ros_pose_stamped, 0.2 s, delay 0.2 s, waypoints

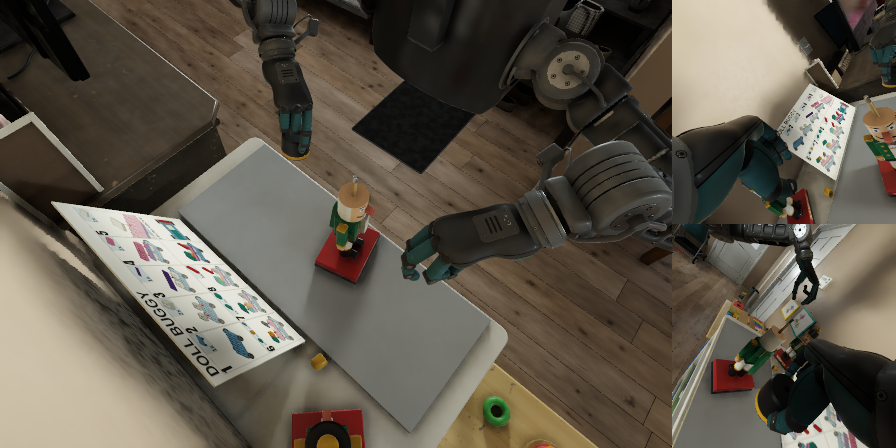R 390 -73 246, 26 14 -96, 41 88 24, 34, tips 15 13 124, 15 80 125, 6 45 63, -10 43 56. L 485 276 339, 29 -12 -95, -71 63 -30, 27, tips 15 -26 124, 24 -68 126, 6 -68 125, -10 -40 66. Base. Camera 716 308 817, -36 -31 -88, -67 74 2
right_pose: {position: {x: 0.3901, y: -0.0735, z: 0.2455}, orientation: {x: 0.223, y: 0.964, z: 0.098, w: 0.110}}
right_gripper: {position: 0.0340}
right_thumb: {thumb_x: 0.0146, thumb_y: 0.0131, thumb_z: 0.1243}
right_index: {index_x: 0.0147, index_y: 0.0796, index_z: 0.1252}
right_middle: {middle_x: 0.0062, middle_y: 0.0447, middle_z: 0.0630}
right_ring: {ring_x: -0.0101, ring_y: 0.0426, ring_z: 0.0558}
left_pose: {position: {x: 0.4854, y: 0.2762, z: 0.3395}, orientation: {x: -0.413, y: 0.897, z: -0.116, w: 0.110}}
left_gripper: {position: 0.0273}
left_thumb: {thumb_x: 0.0148, thumb_y: -0.0255, thumb_z: 0.1244}
left_index: {index_x: 0.0238, index_y: -0.0680, index_z: 0.1255}
left_middle: {middle_x: 0.0062, middle_y: -0.0675, middle_z: 0.1248}
left_ring: {ring_x: -0.0099, ring_y: -0.0402, ring_z: 0.0659}
base: {forward: 0.0000, left: 0.0000, turn_left: 0.000}

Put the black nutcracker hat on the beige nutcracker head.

right_pose: {position: {x: 0.4055, y: 0.0283, z: 0.3542}, orientation: {x: 0.288, y: 0.948, z: 0.115, w: 0.068}}
right_gripper: {position: 0.0192}
right_thumb: {thumb_x: 0.0169, thumb_y: 0.0358, thumb_z: 0.1203}
right_index: {index_x: 0.0169, index_y: 0.0570, index_z: 0.1212}
right_ring: {ring_x: -0.0101, ring_y: 0.0426, ring_z: 0.0557}
left_pose: {position: {x: 0.4859, y: 0.2763, z: 0.3398}, orientation: {x: -0.412, y: 0.897, z: -0.116, w: 0.110}}
left_gripper: {position: 0.0276}
left_thumb: {thumb_x: 0.0150, thumb_y: -0.0256, thumb_z: 0.1244}
left_index: {index_x: 0.0239, index_y: -0.0680, index_z: 0.1256}
left_ring: {ring_x: -0.0099, ring_y: -0.0402, ring_z: 0.0660}
base: {forward: -0.0007, left: 0.0000, turn_left: 0.000}
